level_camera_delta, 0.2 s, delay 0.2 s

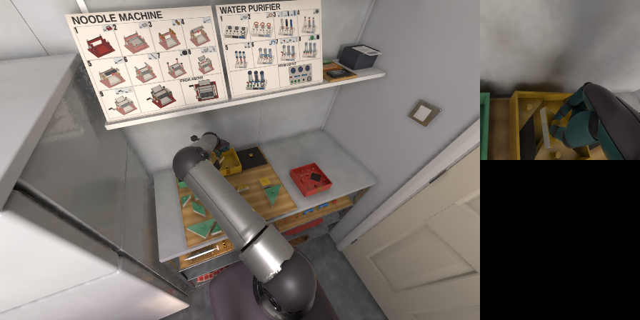R -113 767 744, 0 100 0, 31 0 95, 1, tips 15 35 125, 16 58 126, 6 44 69, -10 41 60, -22 40 55. Base. Camera 1697, 0 74 67, 100 0 0

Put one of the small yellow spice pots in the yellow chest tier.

R500527500500501500499t501505499i501494499m500500500r500500500l500500500 B500500500
